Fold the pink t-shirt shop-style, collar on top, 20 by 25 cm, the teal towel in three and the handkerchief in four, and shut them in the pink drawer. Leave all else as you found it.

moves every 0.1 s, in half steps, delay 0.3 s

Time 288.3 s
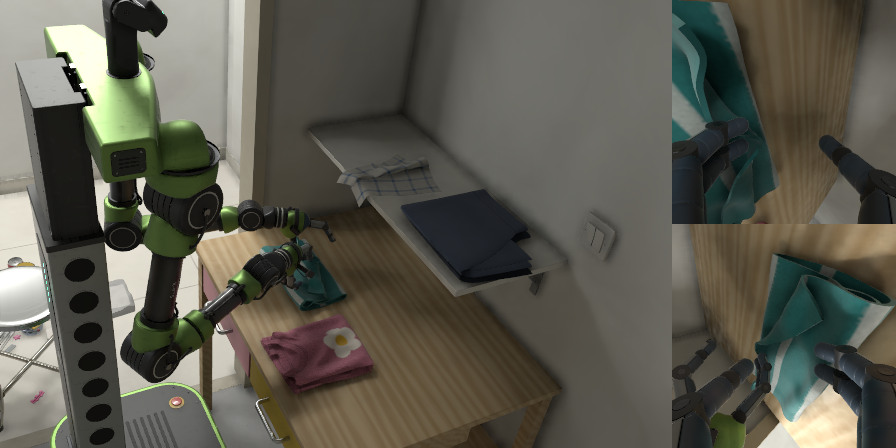C535 R511820637534573559457568440061t500460645i512538646m488538647e430798526 L522823667569572509571430511070t500544646i512457646m488457646e387801642

R509512527i500502500 L474506495
R510512523 L473506499498498499500
R512514514 L472508507
R512516507499502502500 L474508511500496500500
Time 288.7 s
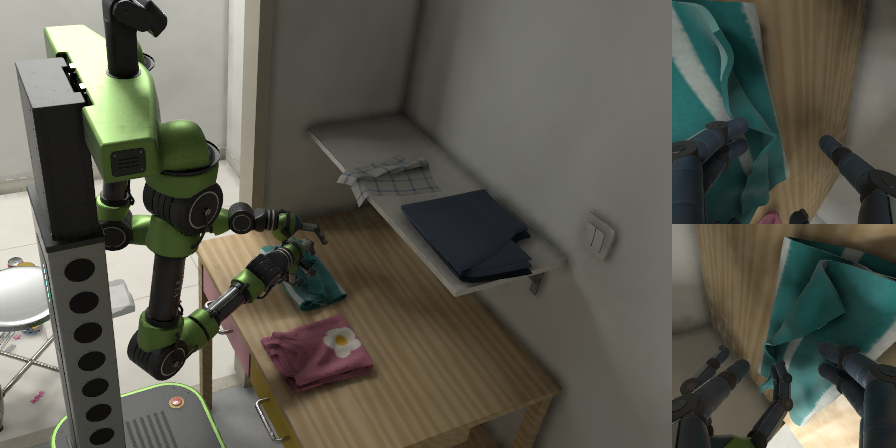C535 R512822643535571562459571442068t500457645i512542646m488542647e433799529 L516824664570571509570430510070t500544646i512457646m488457646e381800641

R513514503 L477508513500496503500
R514514501499502502500 L485504513500494500500
R516508499499502502500 L490502513500496500500
R516502499500504500500 L497500513500496500500
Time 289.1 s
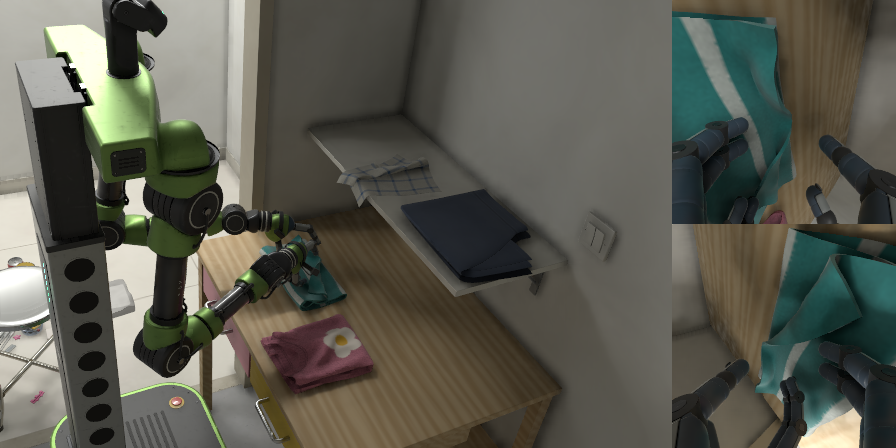C535 R515824646535571561459571442069t500456645i512542646m488542647e436800532 L512825665570571509570430512070t500544646i512457646m488457646e376799640

R518500499 L503500515500496500500
R521500499500504500500 L508498516
R522498497500506500500 L509498517500496500500
R522498497 L511498518
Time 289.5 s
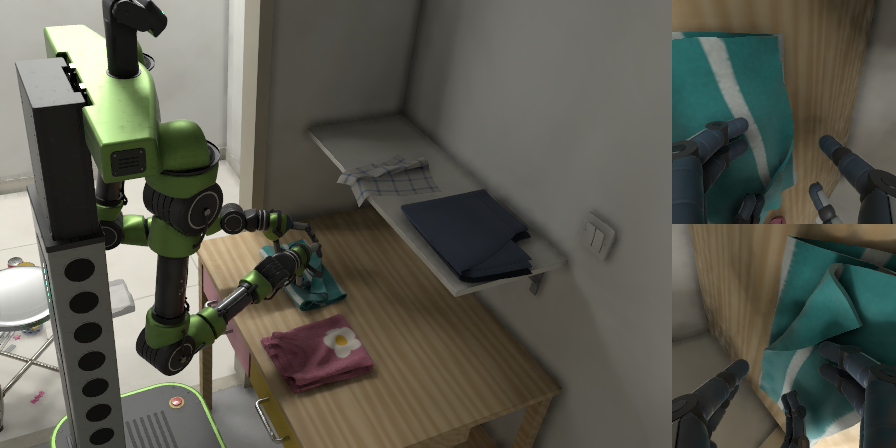C535 R518826646536571560457570443069t500456645i512542646m488542647e437800534 L510826668569571511570430514070t500544646i512457646m488457646e375799639

R522498497501504498500 L514498518501496498500
R525498497500504500500 L514498518
R525498497500506500500 L512498517501496498500
R525498497 L509498517
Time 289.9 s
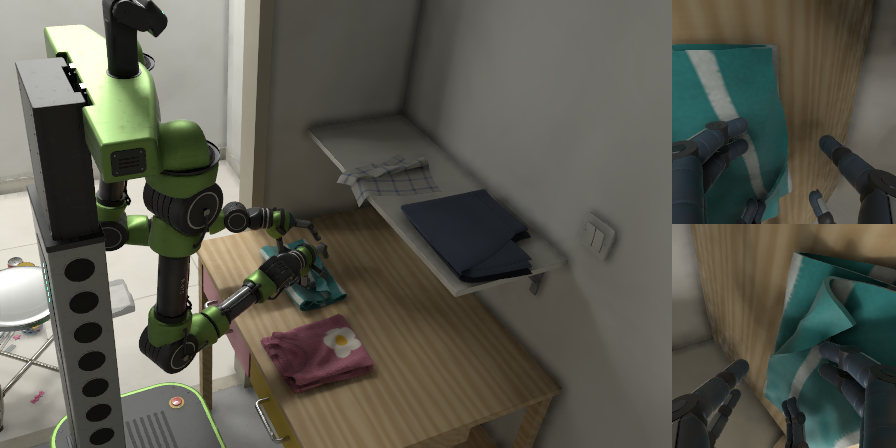C535 R522826645537571559456570444069t500456645i512542646m488542647e438800536 L512826671569571512570430515070t500544646i512457646m488457646e378800639

R524498498501506498500 L509498517500496500500
R525496497 L509498517
R525496497501506498500 L511498516502498501500
R525496497 L512496517502498501500
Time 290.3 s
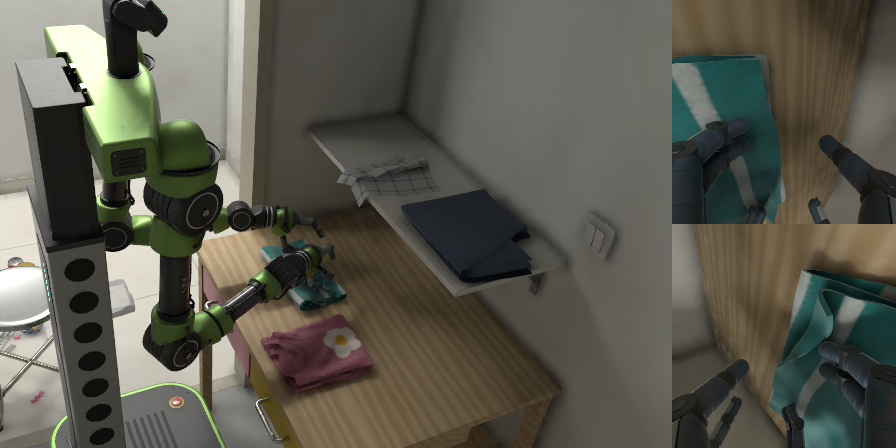C535 R527826645539571558454570445069t500456645i512542646m488542647e439801538 L515826675569571514569429516070t500544646i512457646m488457646e381800640

R527496498500504500500 L512496517502498501500
R527496498500504500500 L512496517502498501500
R527496498501506498500 L511496516502498501500
R525496497 L512496517502496501500
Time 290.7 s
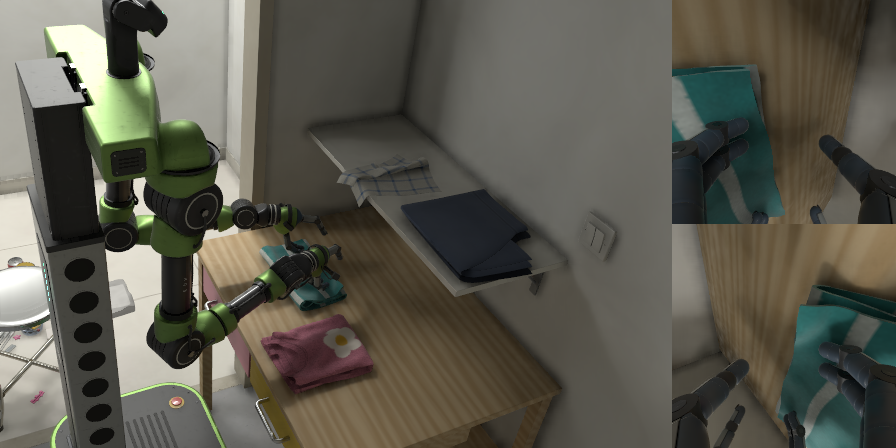C535 R532825645541571558453571447069t500456645i512542646m488542647e441801540 L517825678568571516569430517070t500544646i512457646m488457646e384801640

R524496498501504498500 L512496517
R524496498500504500500 L511498516502498501500
R524496498500506500500 L511496516502498501500
R525496497 L511496516
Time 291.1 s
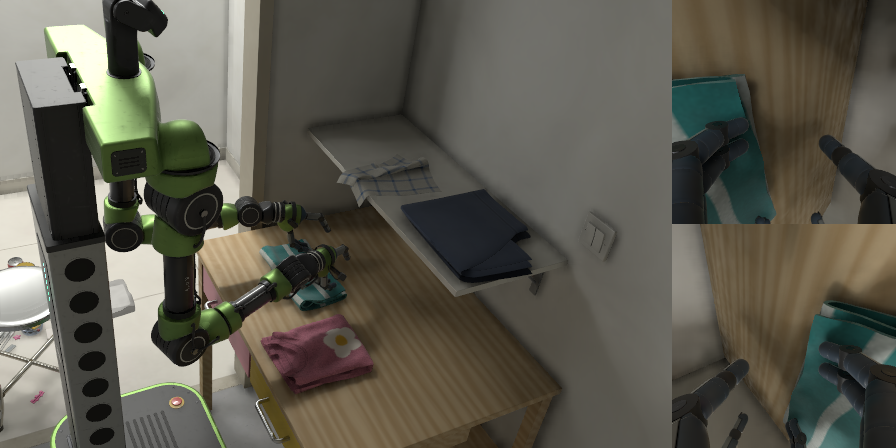C535 R537825645543570557452571449069t500456645i512542646m488542647e443801543 L520825681568572517569430518070t500544646i512457646m488457646e387801641

R524496498501504498500 L511496516500498500500
R524496498500504497500 L511496516499496502500
R524494498 L511496516
R521496499500504500500 L511496516
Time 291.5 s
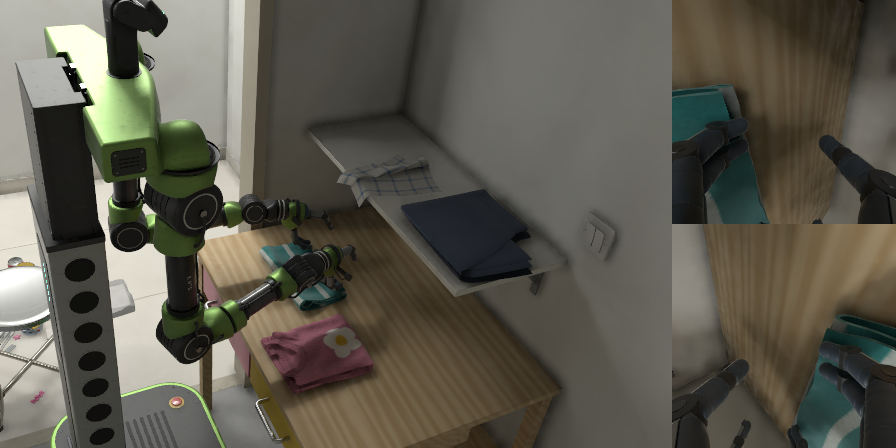C535 R542825644545570556450571450069t500456645i512542646m488542647e445801545 L522825684567572518570431518070t500544646i512457646m488457646e391801642

R514498498 L507498510
R506498499
hold
hold
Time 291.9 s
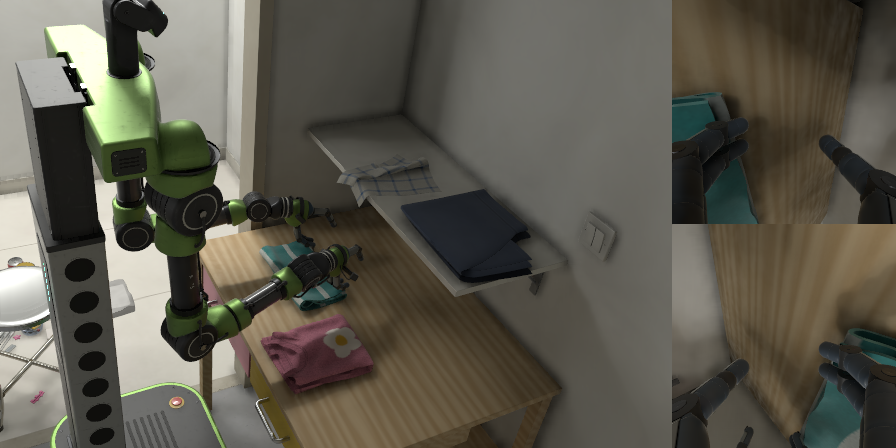C535 R546824644546570555450571451069t500456645i512542646m488542647e447801547 L524824687566573519570431520070t500544646i512457646m488457646e394801643

R498490499501500498500 L497490498500500497500
R497482498502500497500 L495480496501500496500
R492474497504500495500 L495472494501500496500
R491470496504500495500 L494470491502500494500
R488464496505500494500 L493466490502502494500
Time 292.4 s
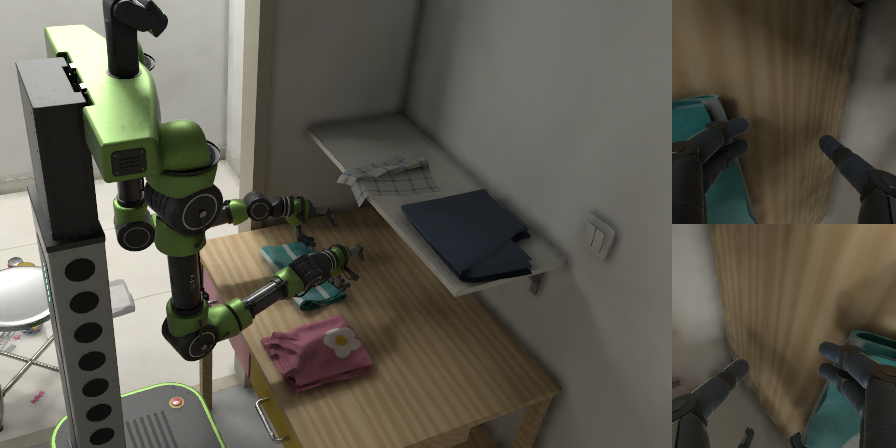C535 R547824644547570555450572452069t500456645i512542646m488542647e448801547 L524824688566572519570431520070t500544646i512457646m488457646e394801644

R488462496505500494500 L491462488503502492500
R484458495505498494500 L489458484503502492500
R480456493506498495500t500501500 L487454477504504491500i500501500m500501500
R473450489508498493500 L482450471503504490500t500499500
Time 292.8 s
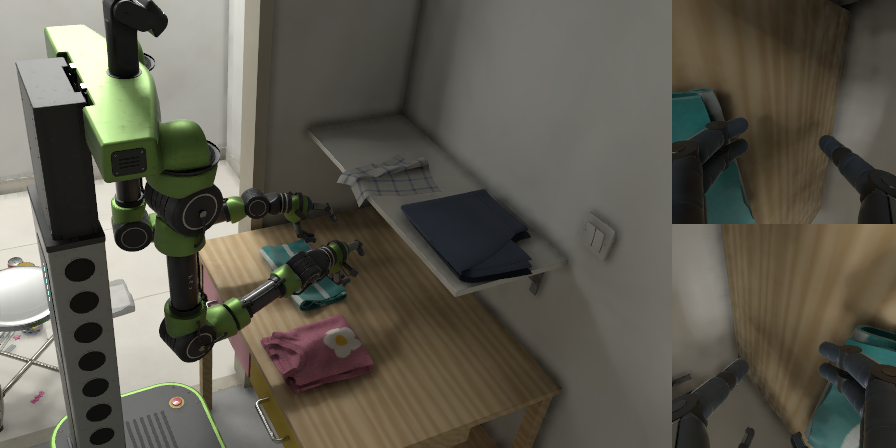C535 R546818644549567556452574453069t500456645i512542646m488542647e446801546 L524819686569570520567428519070t500544646i512457646m488457646e393801643

R465446486507498490500i500499500 L478446463503506490500t500500499
R459442484507496490500t500504500i500496500m500497500 L476442456503508490500t500496500i500503500m500503500
R457440484506496492500t500502500i500497500 L474440452504508488500t500497500
R458438486506496492500t500504500i500497500 L475438451504508488500t500496500i500503500m500504500
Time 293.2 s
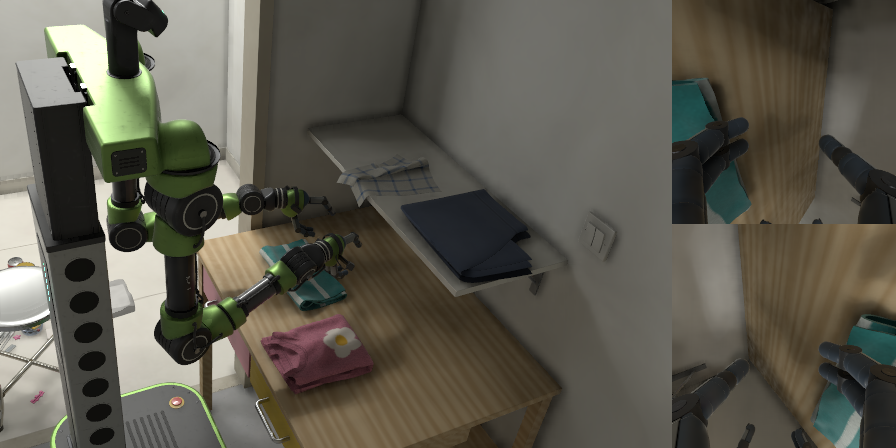C535 R543810643551563559455578456068t500457645i512542646m488542647e444801544 L522811683573566520564425516069t500544646i512457647m488458646e389801642

R463440487507496490500t500501500i500499500 L478440453504508488500t500499500m500502500
R473440489507498490500 L488440460501508488500t500496500i500503500m500503500
R480442493507498490500t500501500 L494442468501508488500t500499500i500501500m500501500
R488444496507500490500i500499500m500498500 L501444473501508488500i500501500
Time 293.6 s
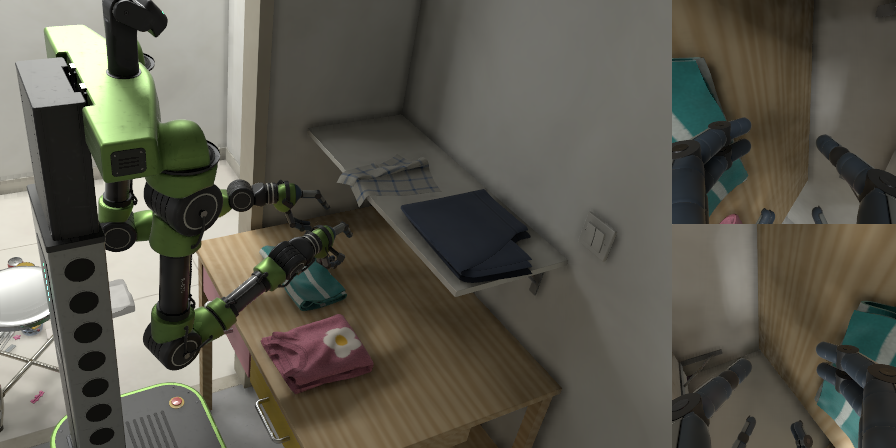C535 R535800640553558562460582458063t500460645i512540646m488540647e439801539 L517800675578560518559420511063t500540645i512460647m488460646e382800640

R491446498507500490500m500499500 L502446474503506487500i500501500
R494448498507500490500t500504500i500497500m500497500 L503448477503504487500
R494448498507500490500t500501500i500498500m500498500 L503448480503504487500t500499500
R494452498507500490500t500503500i500497500m500497500 L503450480503504487500i500501500m500501500
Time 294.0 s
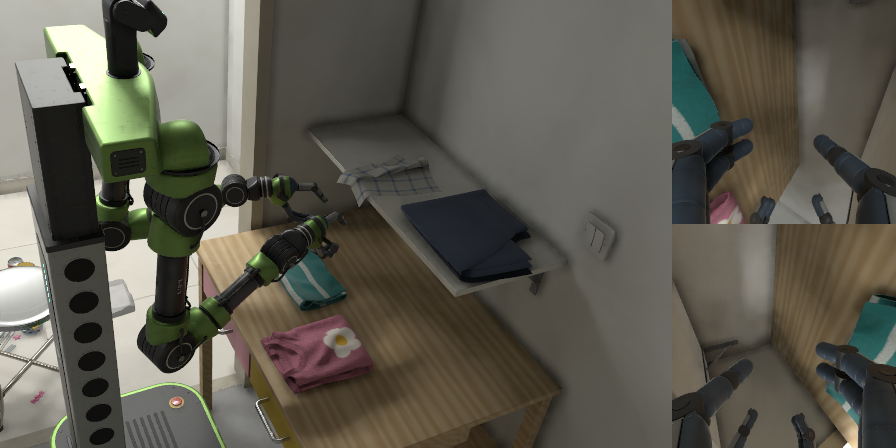C535 R532789638555552566466586461061t500461645i512539647m488539647e437800536 L516789668583554515554416507060t500538645i512462647m488462646e380800640

R494452498507500490500t500499500i500499500m500499500 L502452481503504487500
R495456496509500492500 L501456483501504488500t500496500i500503500m500503500
R495458496509500492500t500499500 L502460484501504488500t500499500i500501500m500501500
R495462496506502492500 L501462486501502488500
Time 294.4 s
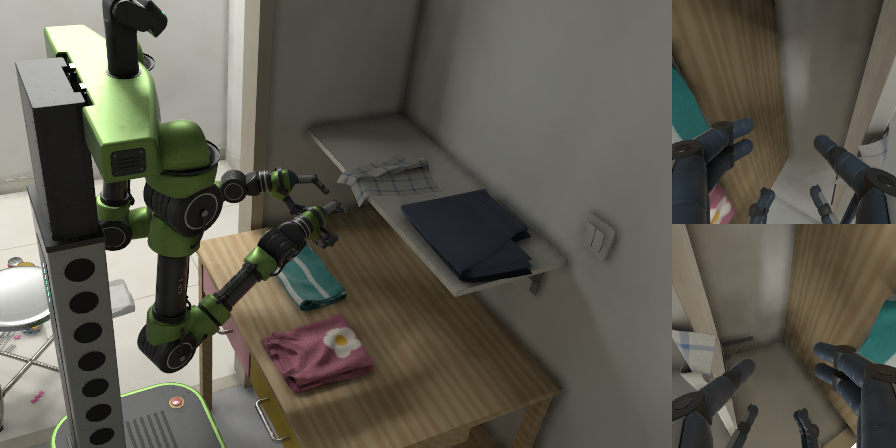C535 R531780638558545568471589465057t500463646i512537647m488537647e437800536 L517780665587547513547412505059t500538645i512462647m488462646e381800641

R494464498506502492500 L501464486501502488500
R494468498506500492500 L500466487500502490500
R495472496506500495500 L498472489499502492500
R497482498 L498482493
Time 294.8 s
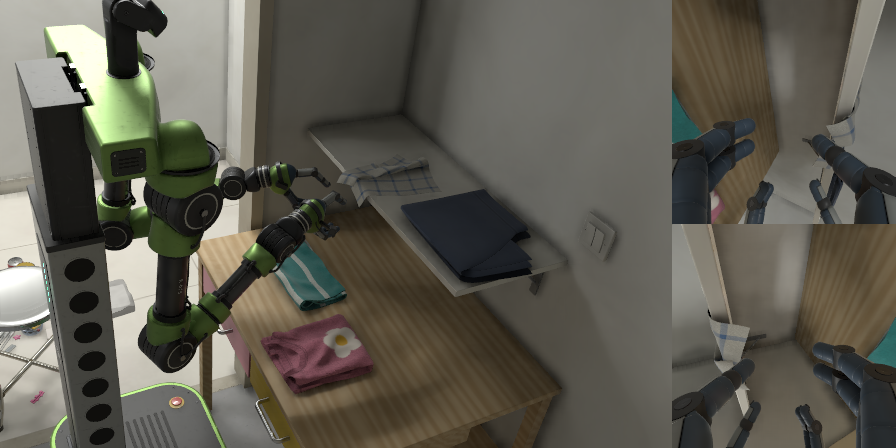C535 R530772638560539569475592470057t500462646i512536647m488536647e437800537 L518772662591541512540409503056t500536645i512464647m488464646e382800642

L498490496
R498496499501500498500 L498496499501500498500
L498498499
hold
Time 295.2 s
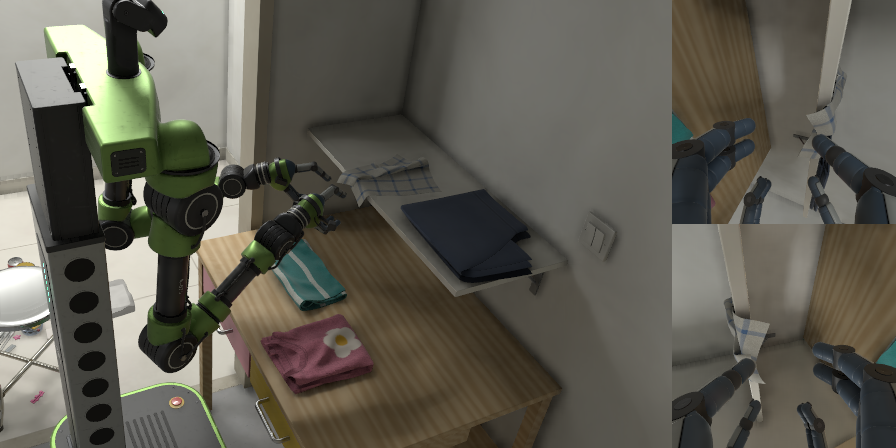C535 R530767638562535570478594473057t500462646i512536647m488536647e437800537 L518767660593536511536407503056t500537645i512464647m488464646e383800642

hold
R504492505501500498500t500498500i500502500m500502500 L506488499500500497500t500502500i500499500m500499500
R512486511502500497500t500496500i500504500m500504500 L516478499501500496500t500503500i500497500m500498500
R518482516 L520472500500502493500
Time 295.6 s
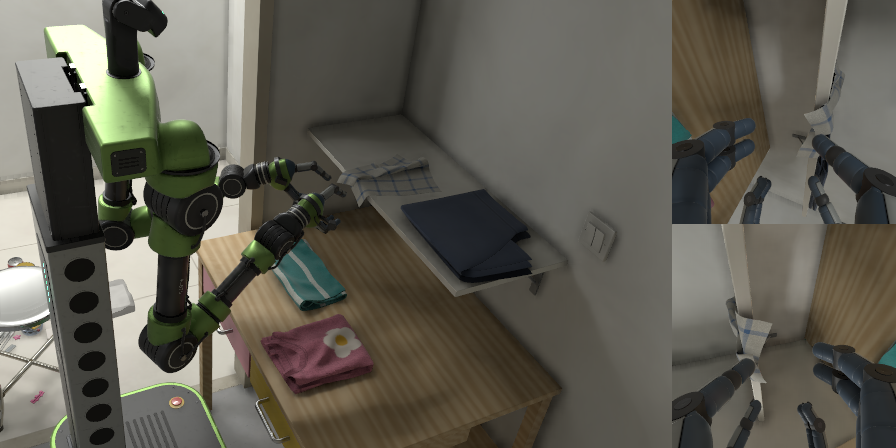C535 R530767638562534571479594473057t500462646i512536647m488536647e437800537 L518767660593535511535406502056t500537645i512464647m488464646e383800642

R519482517502500497500t500497500i500504500m500504500 L522476501502502494500t500503500i500497500m500497500
R518482516502502497500t500498500 L522478501502500494500
R518484516502502497500 L522480501501500496500
R518488516t500499500 L520482503
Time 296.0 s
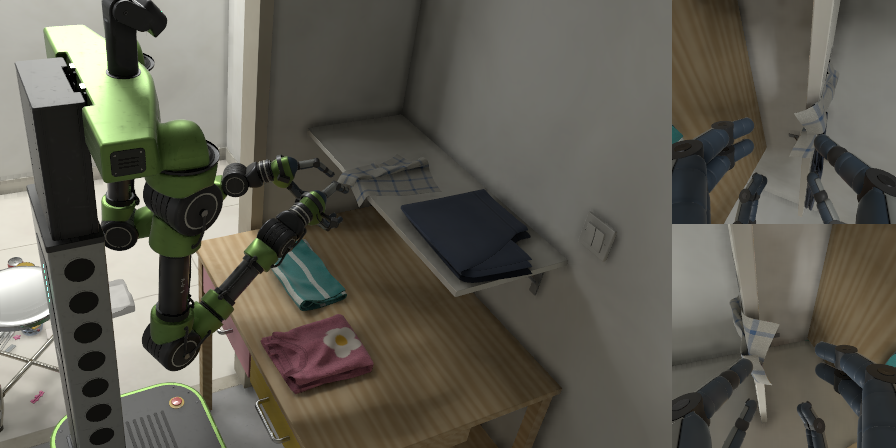C535 R532765639563533571480595474063t500460646i512539647m488539647e440801539 L520764660594533511533406502060t500539645i512462647m488462646e386801643

R521492516503500500500 L522486504500500497500
R524494518503502500500 L525492507
R527496518 L528496506501498496500
R530498520502502497500 L528496506
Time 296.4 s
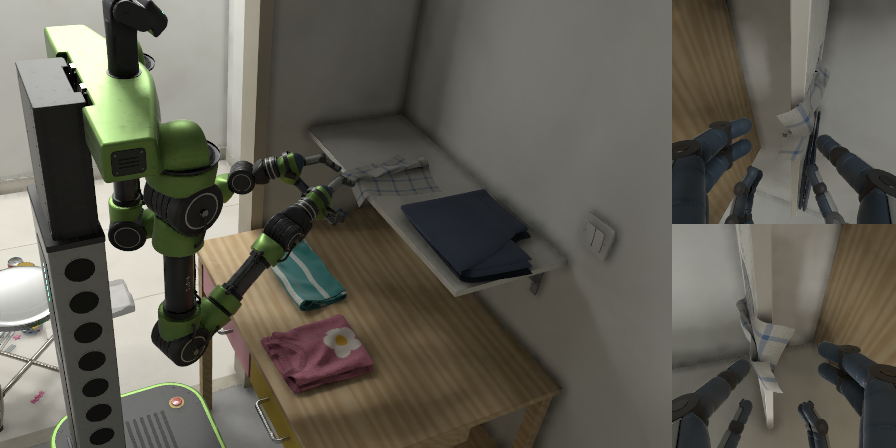C535 R536762643564531571481595475067t500458646i512541647m488541647e444801543 L525760661595530511530405501063t500541645i512460647m488460646e391801643

R531498519504502495500 L528498506501498496500
R529498517505504496500 L527498508499498494500
R525498517i500499500m500499500 L524498508t500499500i500501500m500501500
R517498513503502500500 L518498506501498496500
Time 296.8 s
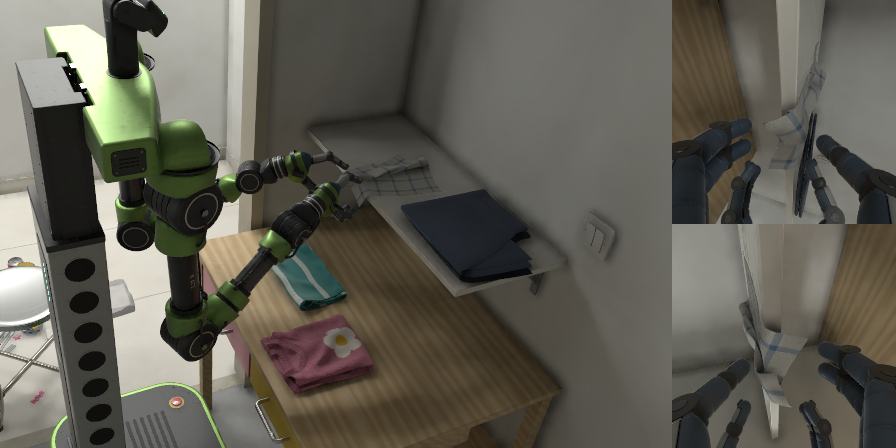C535 R541762646564529571482596477067t500458646i512541647m488541647e448801548 L530759662595528512528404501064t500541645i512460647m488460646e397801644

R510496507t500503500i500496500m500496500 L510496503t500496500i500503500m500503500
R503494500501500498500t500505500 L504494501t500496500i500503500m500503500
R497490498502500497500t500503500 L500492500i500503500m500503500
R495488496t500505500i500495500m500495500 L497492500500500497500t500496500i500505500m500505500
